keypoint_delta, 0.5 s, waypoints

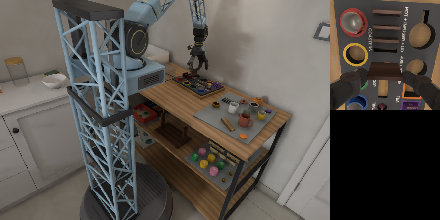R 262 583 1472, 0 100 0, 80 0 61, 50, tips 0 -38 176, 30 95 176, 0 36 178, -30 95 176. Base. Camera 1499, 3 55 83, 100 -5 0

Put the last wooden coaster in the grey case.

R489534513511500510488500492t500512497i500500500m500483495r500500500 B500500500
